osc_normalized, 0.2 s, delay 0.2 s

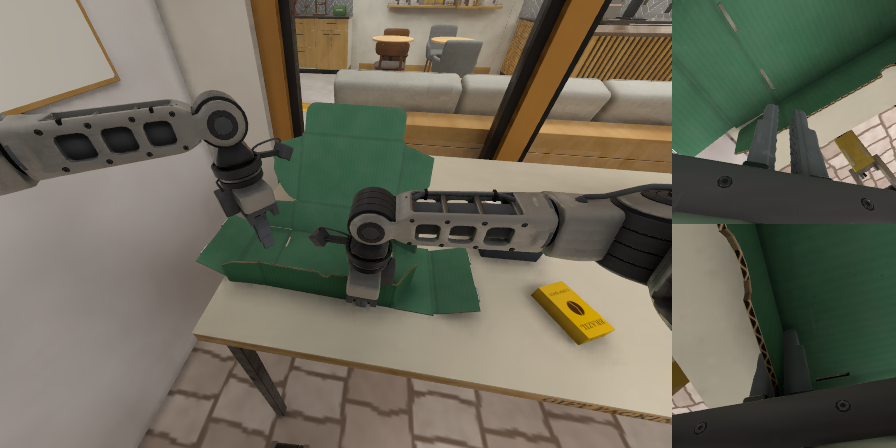R 380 -19 15, 1 0 -100, 99 -11 1, 3. L 429 163 114, -5 -11 -99, -75 -65 11, 13. Base. Head 5 43. Camera 122 7 444, 73 6 -68, 9 -100 0

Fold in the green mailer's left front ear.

[0.000, 0.000, 0.000, 0.000, 0.000, 0.000, 1.00, -0.085, 0.063, 0.005, -0.037, -0.010, -0.212, 0.83, 0.000, 0.000, 0.000, 0.000, 0.000]
